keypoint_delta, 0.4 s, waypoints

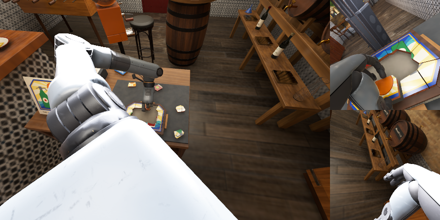R 532 167 107, 0 100 0, 73 0 68, 96, tips 17 -13 122, 29 106 123, 6 107 125, -18 107 121. L -116 646 442, -7 100 0, -1 0 100, 25, tips 17 -18 108, 27 -75 109, 6 -44 63, -14 -42 56. Base. Head 47 57. Camera 1513, 0 84 54, 100 0 0

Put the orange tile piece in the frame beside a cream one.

R500500500 L501512500497499486497499515t501493498i500507498m500500500r500500500 B500500500 E500500
